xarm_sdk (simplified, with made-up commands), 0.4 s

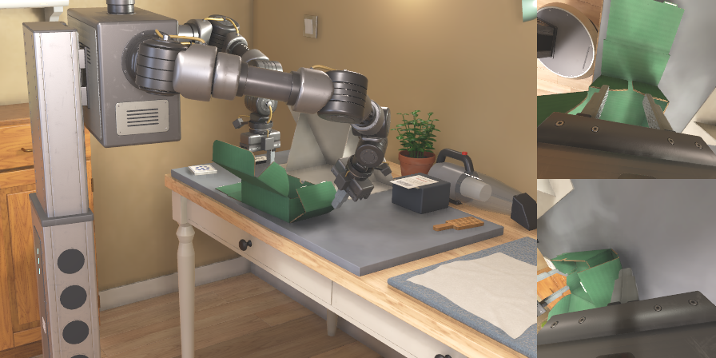R 576 -105 81, -13 53 -84, 20 -81 -55, 0. L 467 158 102, -1 0 -100, 97 23 -1, 60. Base. Camera -375 -1782 733, 39 87 -29, 91 -41 1
right.set_servo_cartesian([575.9, -105.4, 80.8, -146.6, 0.0, 13.7])
right.set_gripper_position(0)
left.set_servo_cartesian([466.6, 157.6, 101.5, -179.4, 0.0, 103.2])
left.set_gripper_position(467)
base.move(0.0, 0.0, 0.0)

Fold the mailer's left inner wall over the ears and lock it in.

right.set_servo_cartesian([573.9, -95.0, 85.7, -143.0, 0.3, 14.0])
left.set_servo_cartesian([467.2, 159.3, 91.4, -180.0, 0.1, 103.4])
left.set_gripper_position(476)
base.move(0.1, 0.0, 0.0)
